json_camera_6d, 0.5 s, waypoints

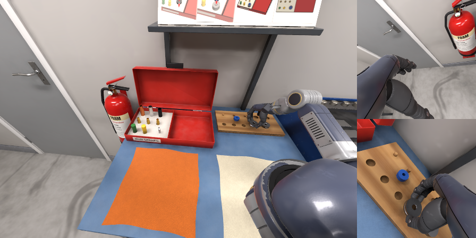R 379 17 661, 0 74 67, -23 -65 72, 33, tips 15 22 124, 24 70 125, 6 70 125, -10 43 56, -22 42 51. L -480 -11 272, 0 74 67, 41 61 -68, 96, tips 15 12 123, 21 -106 124, 4 -106 125, -13 -107 122, -28 -104 102. Base. Head -24 42. Camera 1353, 0 -74 -67
{"right": {"position": [0.379, 0.017, 0.661], "rotation": [-0.972, 0.155, -0.174, -0.233, -0.652, 0.722], "gripper": 0.033, "thumb": [0.015, 0.022, 0.124], "index": [0.024, 0.070, 0.125], "middle": [0.006, 0.070, 0.125], "ring": [-0.010, 0.043, 0.056], "little": [-0.022, 0.042, 0.051]}, "left": {"position": [-0.480, -0.011, 0.272], "rotation": [0.914, -0.273, 0.301, 0.406, 0.612, -0.679], "gripper": 0.096, "thumb": [0.015, 0.012, 0.123], "index": [0.021, -0.106, 0.124], "middle": [0.004, -0.106, 0.125], "ring": [-0.013, -0.107, 0.122], "little": [-0.028, -0.104, 0.102]}, "base": [0.000, 0.000, 0.000], "head": [-0.418, 0.734]}

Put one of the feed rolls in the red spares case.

{"right": {"position": [0.357, 0.004, 0.634], "rotation": [-0.972, 0.156, -0.173, -0.233, -0.652, 0.722], "gripper": 0.018, "thumb": [0.016, 0.037, 0.121], "index": [0.023, 0.063, 0.123], "middle": [0.006, 0.062, 0.123], "ring": [-0.010, 0.042, 0.056], "little": [-0.022, 0.042, 0.051]}, "left": {"position": [-0.480, -0.011, 0.272], "rotation": [0.914, -0.272, 0.301, 0.406, 0.612, -0.679], "gripper": 0.096, "thumb": [0.015, 0.012, 0.123], "index": [0.021, -0.106, 0.124], "middle": [0.004, -0.106, 0.125], "ring": [-0.013, -0.107, 0.122], "little": [-0.028, -0.104, 0.102]}, "base": [0.000, 0.000, 0.000], "head": [-0.417, 0.735]}
